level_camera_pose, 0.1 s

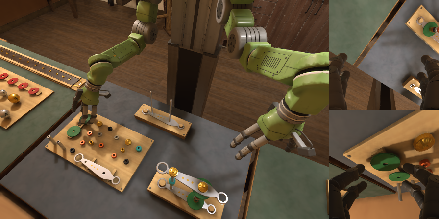R -354 634 483, -47 82 -33, 56 -1 -83, 68, tips 18 -42 147, 18 42 147, -18 42 147, -18 -42 147. L 278 459 247, 0 100 0, -99 0 -16, 126, tips 18 74 147, 18 -74 147, -18 -74 147, -18 74 147. Base. Camera 1540, 1 77 64, 100 -1 0
R412659371453582467556499417068t500500500i500500500m500500500r500500500 L569615312500600500401500484126t500500500i500500500m500500500r500500500 B500500500

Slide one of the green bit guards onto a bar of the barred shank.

R412661371453582467556499417068 L570615312
